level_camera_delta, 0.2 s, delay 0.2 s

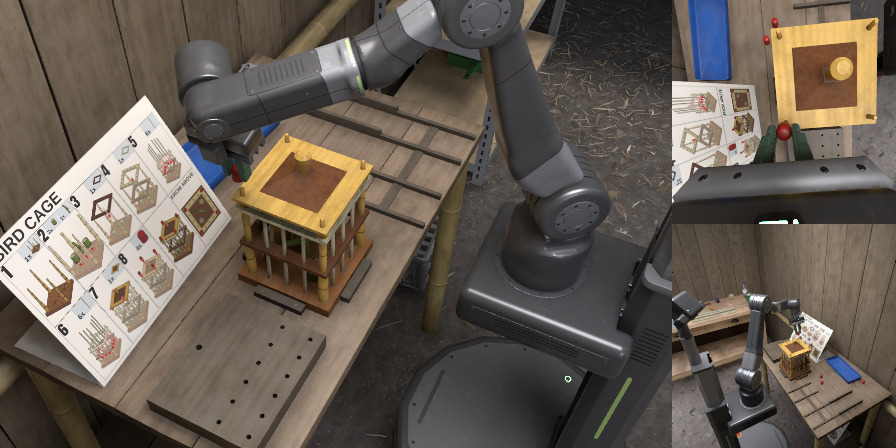R -156 838 864, 9 98 19, 89 1 -45, 21. Base. Camera 1081, 0 75 67, 100 0 0

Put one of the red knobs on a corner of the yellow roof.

R504500500500500500479 B500500500
